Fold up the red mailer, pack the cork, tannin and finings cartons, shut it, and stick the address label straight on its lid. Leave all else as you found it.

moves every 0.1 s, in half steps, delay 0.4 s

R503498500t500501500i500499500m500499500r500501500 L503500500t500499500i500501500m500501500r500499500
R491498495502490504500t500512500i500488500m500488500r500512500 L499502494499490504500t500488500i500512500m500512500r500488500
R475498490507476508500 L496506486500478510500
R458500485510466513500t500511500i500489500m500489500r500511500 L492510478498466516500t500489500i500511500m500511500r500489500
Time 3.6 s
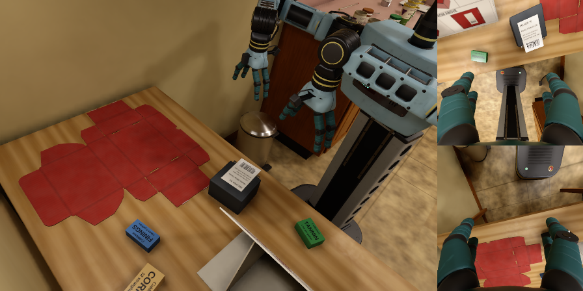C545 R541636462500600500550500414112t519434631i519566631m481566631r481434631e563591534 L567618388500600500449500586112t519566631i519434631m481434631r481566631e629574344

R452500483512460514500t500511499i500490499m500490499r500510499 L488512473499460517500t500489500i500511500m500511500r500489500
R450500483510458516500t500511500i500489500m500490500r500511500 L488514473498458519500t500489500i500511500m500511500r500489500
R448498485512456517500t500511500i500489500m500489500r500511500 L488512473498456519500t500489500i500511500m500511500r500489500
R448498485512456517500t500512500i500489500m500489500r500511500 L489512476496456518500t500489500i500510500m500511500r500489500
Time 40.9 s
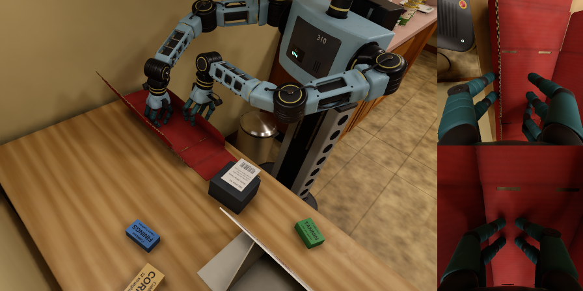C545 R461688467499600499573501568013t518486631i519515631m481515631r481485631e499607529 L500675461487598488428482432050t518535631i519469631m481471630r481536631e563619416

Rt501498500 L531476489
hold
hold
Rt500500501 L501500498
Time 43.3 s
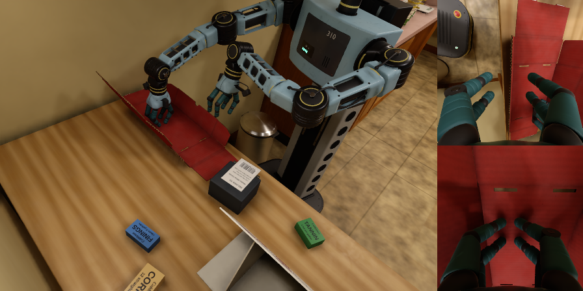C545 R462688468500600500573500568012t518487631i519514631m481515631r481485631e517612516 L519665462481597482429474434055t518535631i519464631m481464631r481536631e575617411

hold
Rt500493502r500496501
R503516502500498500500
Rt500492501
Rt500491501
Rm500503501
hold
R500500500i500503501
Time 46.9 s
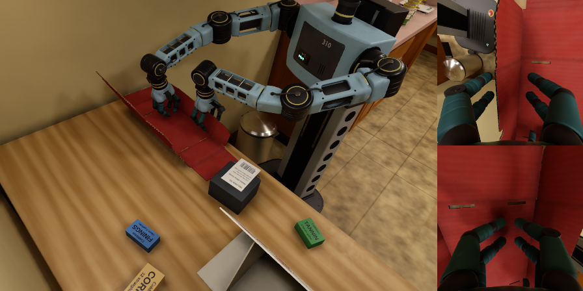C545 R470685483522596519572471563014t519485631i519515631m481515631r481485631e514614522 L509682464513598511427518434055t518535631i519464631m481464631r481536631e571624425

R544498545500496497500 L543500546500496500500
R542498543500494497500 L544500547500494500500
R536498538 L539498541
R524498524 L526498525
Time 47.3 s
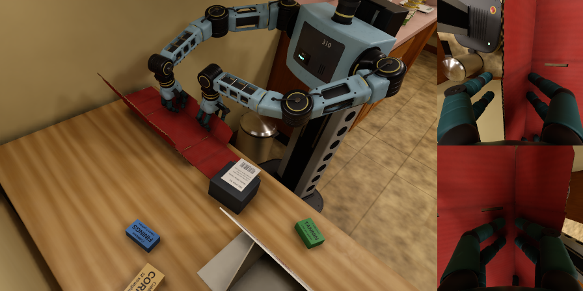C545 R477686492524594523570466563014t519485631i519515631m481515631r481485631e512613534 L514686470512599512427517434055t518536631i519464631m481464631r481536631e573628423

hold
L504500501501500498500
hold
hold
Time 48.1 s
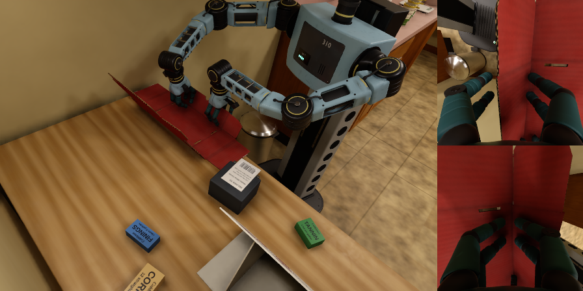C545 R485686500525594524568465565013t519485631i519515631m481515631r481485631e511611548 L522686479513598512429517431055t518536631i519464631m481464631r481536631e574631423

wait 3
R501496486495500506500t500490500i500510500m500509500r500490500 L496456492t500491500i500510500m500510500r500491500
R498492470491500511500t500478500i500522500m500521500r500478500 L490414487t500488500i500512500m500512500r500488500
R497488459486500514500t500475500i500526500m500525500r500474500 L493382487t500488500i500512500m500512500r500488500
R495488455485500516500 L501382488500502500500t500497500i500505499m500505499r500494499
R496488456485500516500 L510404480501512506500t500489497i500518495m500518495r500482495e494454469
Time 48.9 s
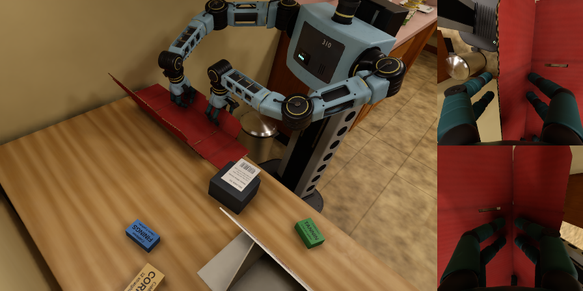C545 R485686500525594524568465565014t519485631i519515631m481515631r481485631e511611548 L522685478513598512429517432055t518535631i519464631m481464631r481536631e574631423

R496488456485500516500 L514434466500524513500t500497499i500507498m500506498r500493498
R496488456485500516500 L518460451501536518500t500490497i500515495m500515495r500485495
R496488456485500516500 L520476442502540520500t500504502i500494502m500494502r500506502
R495488458486500514500m500501500 L521482440504542521500t500504502
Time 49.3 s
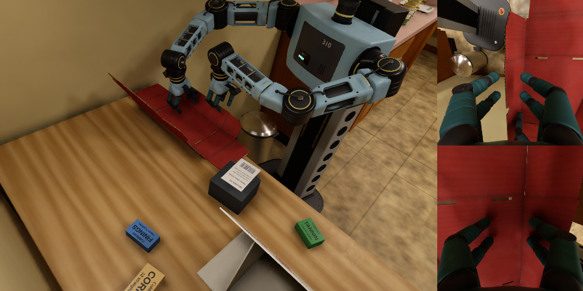C545 R483684492516598516570478568065t519459631i519540631m481540631r481460631e511610547 L521665476511599512428516433028t518522630i519478630m481479630r481522630e571622419

R495490458486500514500 L520486439503542522500
R496494463487500513500 L520486439503542522500
R498500473490500510500 L521486438501542521500m500498501
R500508484 L521486438501542521500
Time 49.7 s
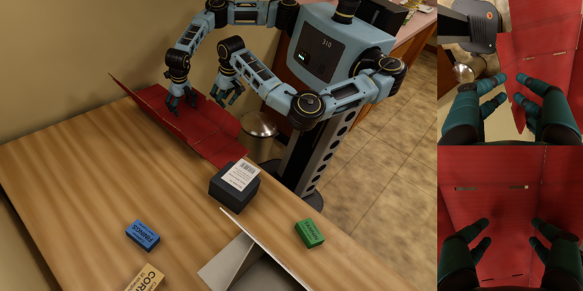C545 R482683485508599508572489569068t519458631i519542631m481541631r481458631e511610547 L523660468503599512415509448017t518519630i519485629m481485629r481515629e574620411

R502514494 L520488439501542521500
R503518500499500502500 L514490440501542521500
R503520500 L504494440501540521500
R502522501 L496498441494534523500
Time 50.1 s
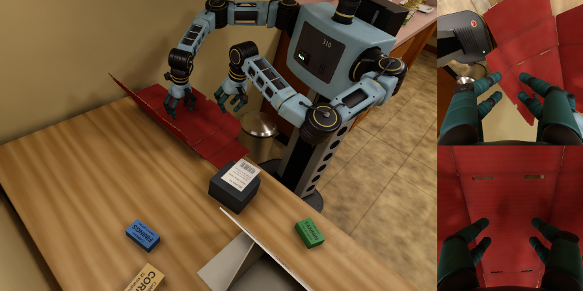C545 R481682479501600501572499569068t519458631i519542631m481542631r481458631e511609546 L526657457492599514404496472027t518522631i519479631m481478631r481522631e581621398

R503522500 L487504442486528527500
R502522501 L477510441478524531500
R502522501 L471514444474524533500
R502518501 L463518443474522533500
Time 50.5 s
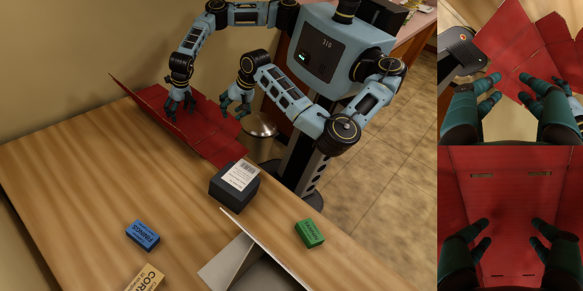C545 R481686478500600500572500569068t519458631i519542631m481542631r481458631e511611546 L527656447483597517402483496027t518522631i519479631m481478631r481522631e590621388

L461520443474522533500
L456522443474520533500
L456522443473522535500
Rt500499500 L456522443473522535500
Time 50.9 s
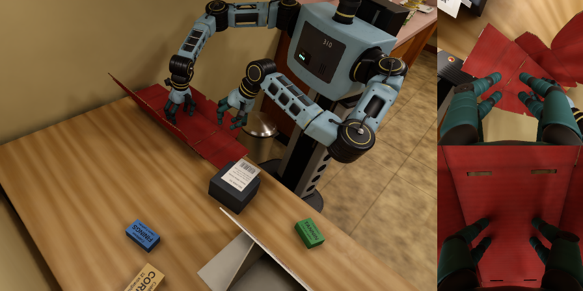C545 R481688478500600500572500569068t519458631i519542631m481542631r481458631e511612545 L523657437467594509407466515027t518522631i519478631m481478631r481522631e596620382

L457522441473522535500
Rr500499501 L456522443473520535500
L459522445475520531500
Rr500498501 L471514462483514522500
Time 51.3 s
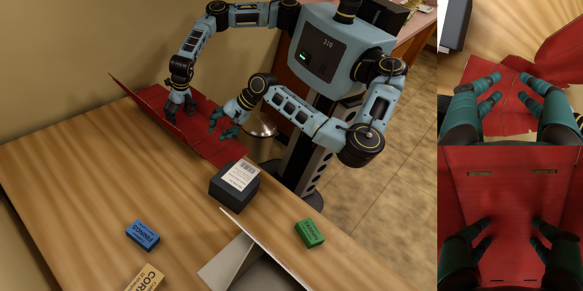C545 R481688478500600500572500569068t519459631i519542631m481542631r481459631e511612545 L515661426450586501419452533027t518522631i519478631m481478631r481522631e601621379

Rt500498501i500499501
Rm500499501 L494502495
hold
hold
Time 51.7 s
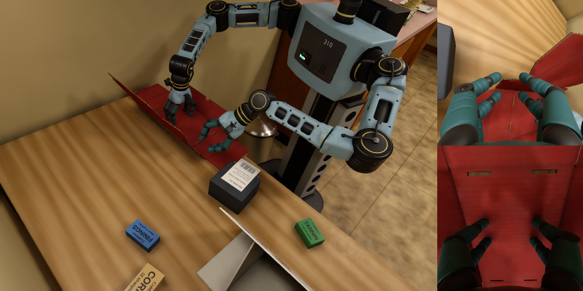C545 R481688478500600500572500569068t519459631i519542631m481542631r481459631e511612545 L508664416434575495434445551027t518522631i519478631m481478631r481522631e607622377

hold
Rt500498500r500498500
hold
Rr500497500 L496502502
hold
L496502502
L497500500
hold
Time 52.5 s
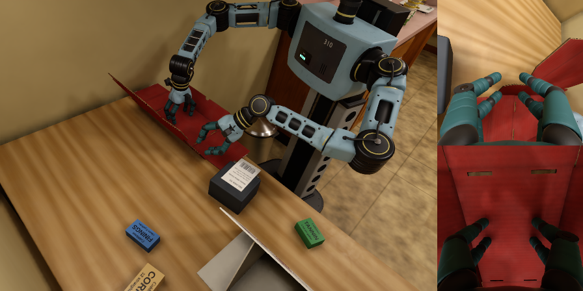C545 R481688478500600500572500569068t519458631i519542631m481542631r481459631e511612545 L507665415432573495436444553027t518522631i519478631m481478631r481522631e608623376

Rt500498499
L493506492
L480524474500498500500
Rt500501500i500499499 L465538457500496500500
Ri500499500 L454540448
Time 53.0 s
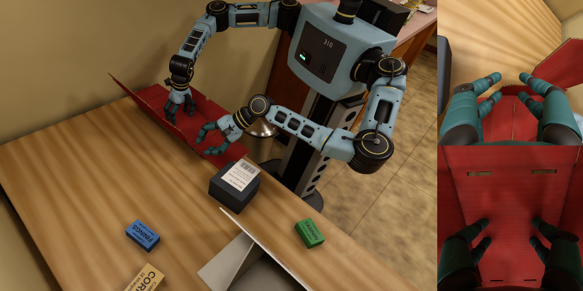C545 R481688478500600500572500569068t519458631i519542631m481542631r481458631e511612545 L506665415432573495436444553027t518522631i519478631m481478631r481522631e608623377

L455540460
L476546486500498503500
Rr500496500 L497554510499498504500
Rt500501501r500496501 L512560527
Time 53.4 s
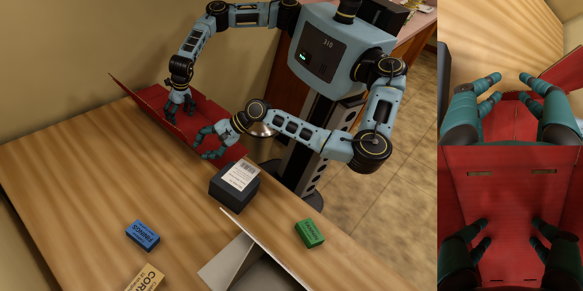C545 R481688478500600500572500569069t519457631i519542631m481542631r481458631e511612545 L502669410432573494436444552027t518522631i519478631m481478631r481522631e606624378

L518550535499498507500
L526526541500492510500
Rt500502500 L533504546504486511500
L537496547513482503500e510516503
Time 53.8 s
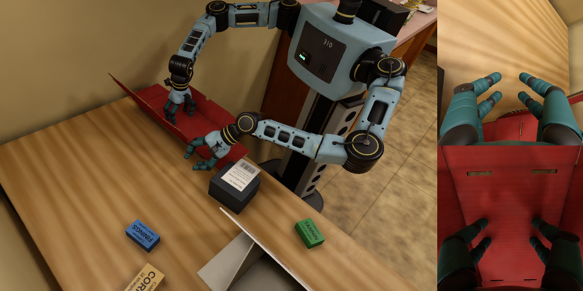C545 R481688478500600500572500569069t519457631i519542631m481542631r481458631e511612545 L498676407431572494436443551027t518522631i519478631m481478631r481522631e605627380

L533500546522480492500
Rr500495500 L527498539526480483500r500499501
L522498537530478478500
L519496538530476478500
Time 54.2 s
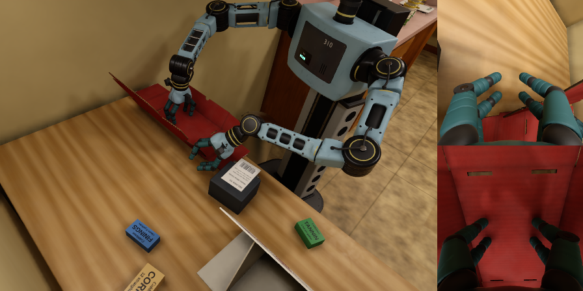C545 R481688478500600500572500569069t519457631i519542631m481542631r481459631e511612545 L502681413428568491437439548027t518522631i519478631m481478631r481523631e608632381

L515492540529472479500
L509488543524466486500
L503486548519464489500r500501500
L495484555512462494500
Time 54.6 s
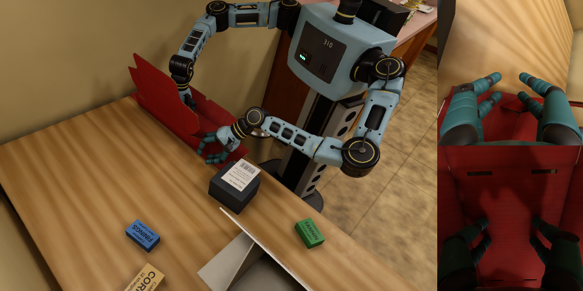C545 R481688478500600500572500569068t519458631i519542631m481542631r481459631e511613545 L508681420434574493428438531027t518522631i519478631m481478631r481521631e607634382

L483484560508462496500r500502500
L466488562507464498500
Rr500494500 L451494558500472500500e430498567
L443504549489482507500r500502500e429476558
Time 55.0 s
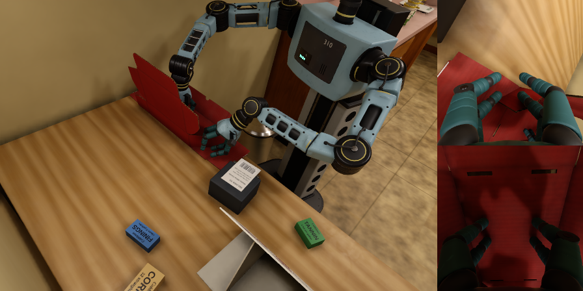C545 R481688478500600500572500569068t519458631i519542631m481542631r481459631e511613545 L510679428442581494418443506027t518522631i519478631m481478631r481521631e603636386

L447510535481492511500e438466546
L464508520
L484504508492500504500
hold
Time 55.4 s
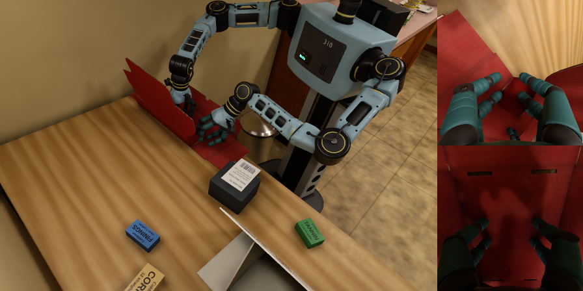C545 R481688478500600500572500569068t519458631i519542631m481542631r481458631e511613545 L505677437446583485418444486027t518522631i519478631m481478631r481522631e592638396

L498500499
hold
hold
hold
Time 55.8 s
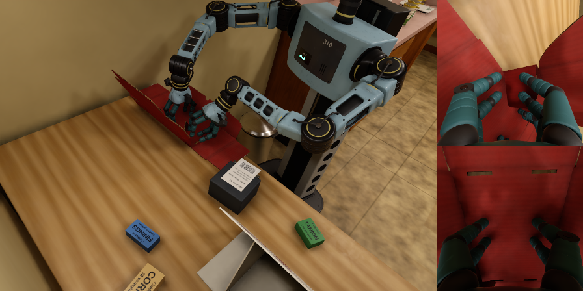C545 R481688478500600500572500569068t519458631i519542631m481542631r481457631e511613545 L498678442443579476421440488027t518522631i519478631m481478631r481522631e584633402

Rr500496501 L508498496504500498500e506494487
L529492482513502493500e521488460
Rt500501501 L548490464517506491500
Rm500499500 L558492446513518493500
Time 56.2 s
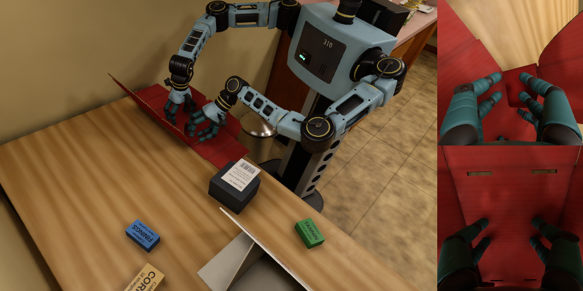C545 R481688478500600500572500569068t519458631i519542631m481542631r481457631e511613545 L498678442443579476421439488027t518522631i519478631m481478631r481522631e584633402

Rr500497500 L556498435504528495500
L551500428497534498500r500499500
L541500438494530501500r500499500
L525500459497520500500
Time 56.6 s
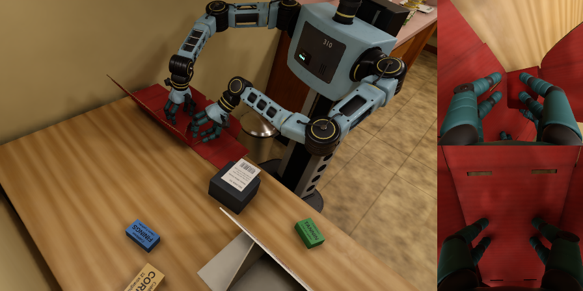C545 R481688478500600500572500569068t519458631i519542631m481542631r481457631e511613545 L502677440445581481420442486027t518522631i519478631m481478631r481523631e587632396

hold
Rt501500500
Rm500498501
Rr500498500
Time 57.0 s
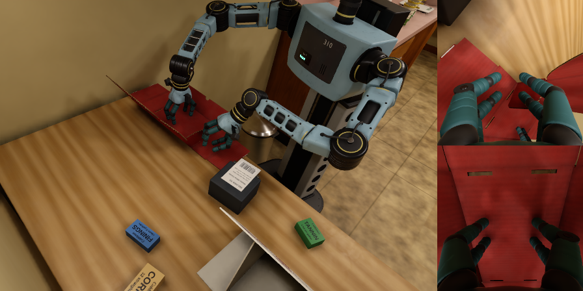C545 R481688478499600500572501569068t519458632i519542631m481542631r481457631e511613545 L512677429443582491418443500027t518522631i519478631m481478631r481522631e600630383

hold
L502502501
Rt500499500 L528510497494512501500
L563520494490526503500
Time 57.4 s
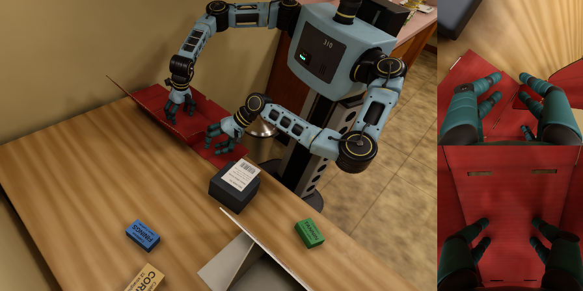C545 R481688478499600500572500570068t519458631i519542631m481542631r481457631e511613545 L513677426443582494418443504027t518522631i519478631m481478631r481522631e603629381

Ri500498501 L579520503490536500500
Rt500499500 L572514519495542493500
Rr500499500 L557506535497544488500
L549502541498544483500e510476487
L548500543498544483500
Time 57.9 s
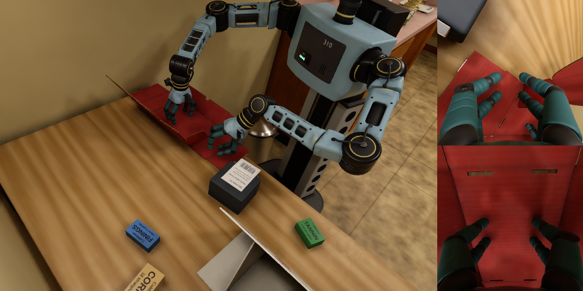C545 R481688478500600500572500570068t519458631i519542631m481542631r481457631e511613545 L518678426442581495419443510027t518522631i519478631m481478631r481522631e607629379

L549500544498544483500
Rr500500499 L549500544498544483500
Rr500501500 L548498543498544483500
L547498544498544483500
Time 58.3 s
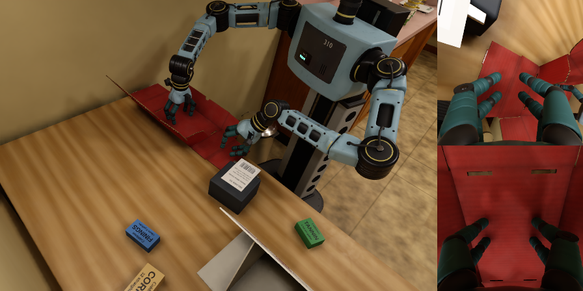C545 R481688478500600500572500570068t519458631i519542631m481542631r481457631e511613545 L529680431446584507421447532027t518522631i519478631m481478631r481522631e614626375

L548500546499544482500
Ri500499500 L548500546499544482500
L548500546499544482500
Rt499499500 L549508554498538486500
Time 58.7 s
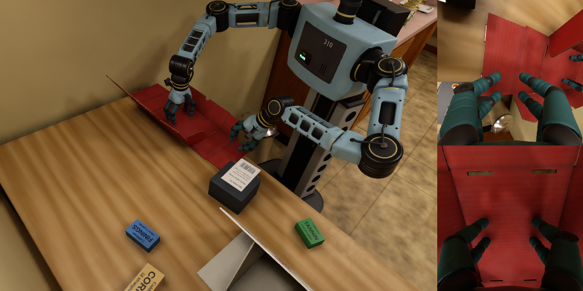C545 R481688478500600501572500570068t519458631i519542631m481542631r481457631e511612545 L538680438458589518428455553027t518522631i519478631m481478631r481522631e614623374

Rr500501501 L546518564499530489500
L521518567e453514527
Rr500502501 L483510560501508496500
L455494531504506501500
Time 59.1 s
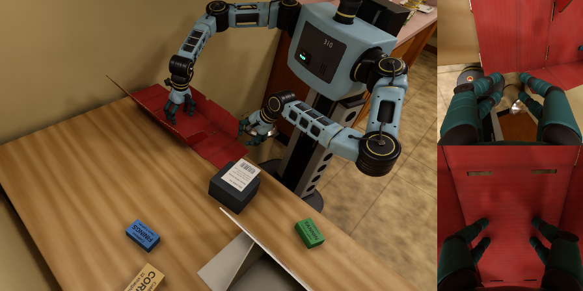C545 R481688478500600501572500570068t519458631i519542631m481542631r481457631e511612545 L547680446473593526440463571027t518522631i519478631m481478631r481522631e612622375

L446482498509508505500
L444478471514512508500
Rt501500500 L440480460519514512500
L435482466520518510500
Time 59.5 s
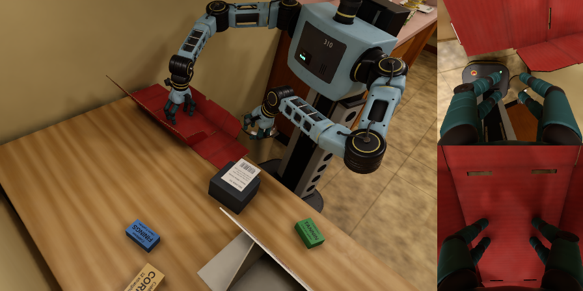C545 R481688478500600500572500569068t518458631i519542631m481542631r481457631e511613545 L551682457481594528448466579027t518522631i519478631m481478631r481522631e604624379

Ri500498500r500503500 L432482477518520509500
L430482496512524507500
L430484511506524505500
L438486527500528503500t501501500
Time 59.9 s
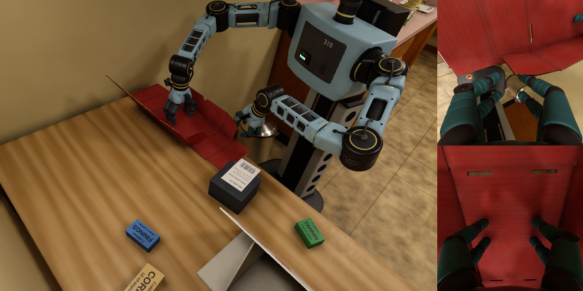C545 R481688478500600500572500569068t518458631i519542631m481542631r481457631e511613545 L542679455480591536455459579027t518521631i519478631m481478631r481522631e604623379

Rt500500501r500503501 L447492538496530499500t501502501
L460496537491534498500
L467500532488536499500
L473504527486538499500
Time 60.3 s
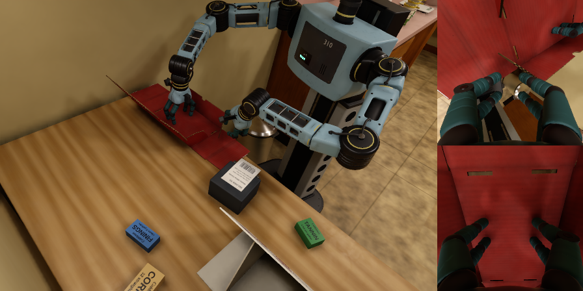C545 R481688478500600500572500569068t519458631i519542631m481542631r481457631e511613545 L530676453482587546468450581026t518521631i519478631m481478631r481522631e600623381

L477504525484538500500t500501500
L487504520489528501500
Rm500497500r500503500 L494502511494516501500t499501500
L498500503
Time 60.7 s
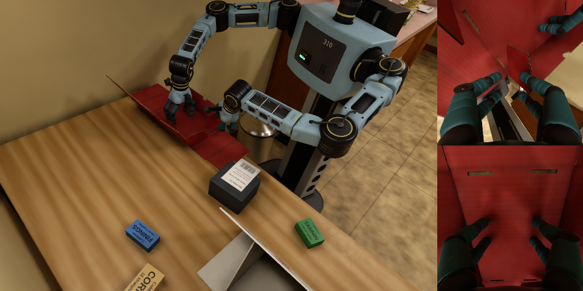C545 R481688478500600500572500569068t519458631i519542631m481542631r481458631e511612545 L522675459493589546485454587027t519522631i519478631m481478631r481522631e588622390

hold
Rm500497501
Rt500499500
Rr500504500
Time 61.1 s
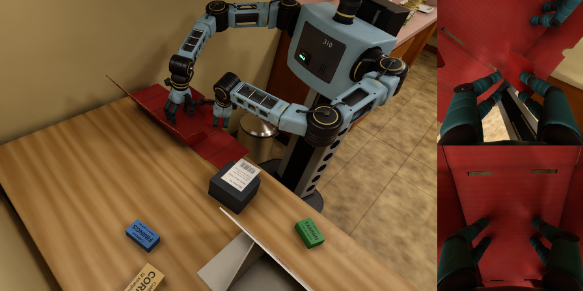C545 R481688478500600500572501569068t519458631i519542631m481543631r481458631e511612545 L519676462501592540501460592028t519522631i519478631m481478631r481522631e582621397

Lt500500499
Rm500496501 L505500494503490500500
L514500486507476501500
Ri500498501 L520498480512466501500
L523498477514462501500t501501501
L531498474513462500500
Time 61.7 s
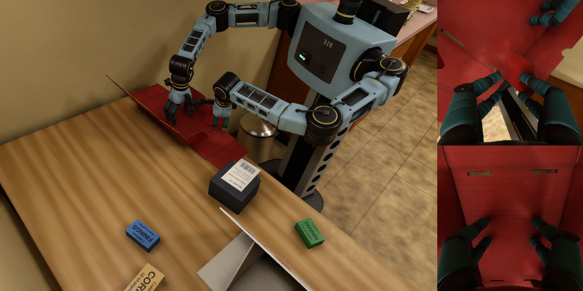C545 R481688478500600500572500569068t519458631i519542631m481543631r481458631e511612545 L519675462501592540502460592028t518522631i519478631m481478631r481522631e582621397

L542500467512462501500
L560500456507464501500
L574502449504468501500t500499500
L562500457501478498500
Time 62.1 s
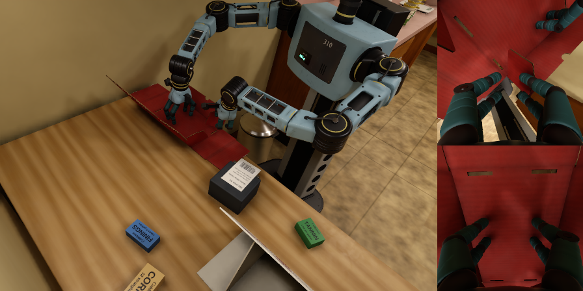C545 R481688478500600500572500569068t519458631i519542631m481542631r481458631e511612545 L522675460492589545486455588028t518522631i519478631m481478631r481522631e588622390

Ri500498500 L534502476501490498500
hold
hold
hold
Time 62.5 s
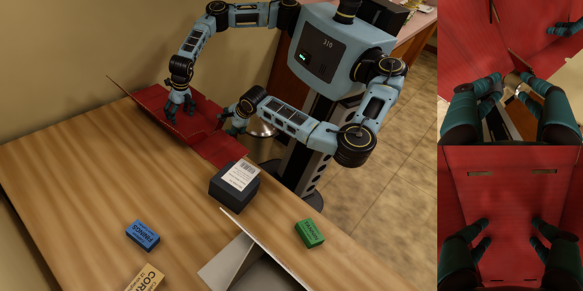C545 R481688478500600500572500569068t519458631i519542631m481542631r481458631e511612545 L531675452481587546468450581028t519523631i519478631m481478631r481522631e601623380

L507502491486504502500t499503500i500496500m500497500r500503500
Rm500496500 L515504478472510506500t499514500i500486500m500486500r500514500
L521506470463512509500
Rt499500500 L522508469460514509500
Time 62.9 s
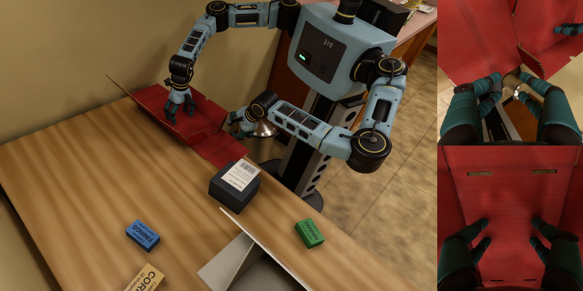C545 R481688478500600500572500569068t519458631i519542631m481542631r481458631e511612545 L536675449479586546464450579027t519522631i519478631m481478631r481522631e607623377

L522508469458512508500i500495500
L522508469458514508500e487474500
L521508470458512508500e488476499
L522508472458514508500
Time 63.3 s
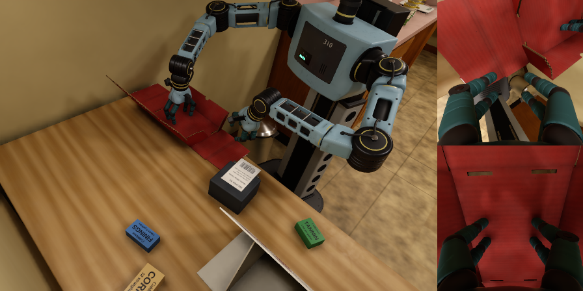C545 R481688478500600500572500569068t519458631i519542631m481542631r481458631e511613545 L538675446478591535469459586047t518533631i519469631m481469631r481531631e606620376

Rr500503501 L523508475458512508500
Rm500495501 L523510477458514508500
Rt500501500 L521510483459516506500
L521510489462520503500
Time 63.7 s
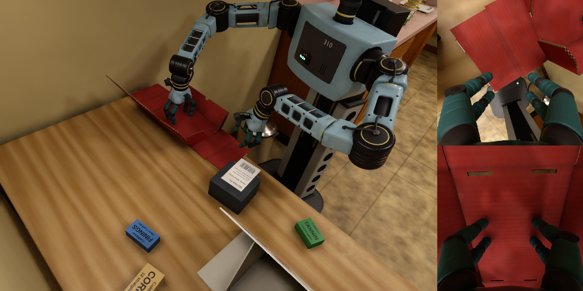C545 R481688478500600500572500569068t518458631i519542631m481542631r481458631e511613545 L542677440475596514478481596055t518536631i519464631m481464631r481536631e605617376

L521512493464524497500
Rt501500500 L521514499467526494500
L520516503468526492500
L522516507468528492500
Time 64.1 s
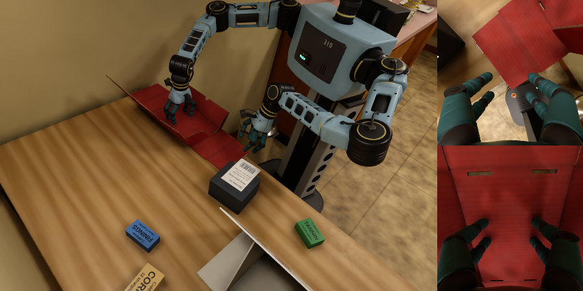C545 R481688478500600500572500569068t518458631i519542631m481542631r481458631e511613545 L546679435470595490488507599055t518536631i519464631m481464631r481536631e602615377

L521514509466528491500
L523516510466528491500
Rt500501500i500499501 L521516512466528491500
L520520510468526492500
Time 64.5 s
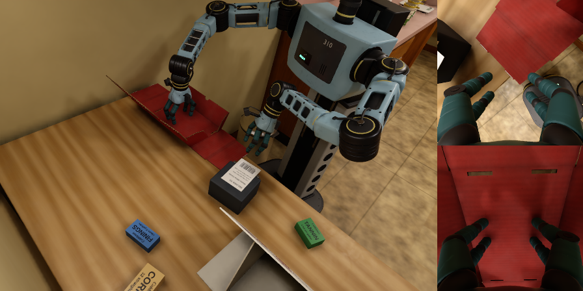C545 R481688478500600500572500569068t519458631i519542631m481542631r481458631e511613545 L550681434470593477502525597055t518536631i519464631m481464631r481536631e598614380

L510532503474520495500
L497542495478512498500
Ri500499500m500495500 L480534480
L468514467
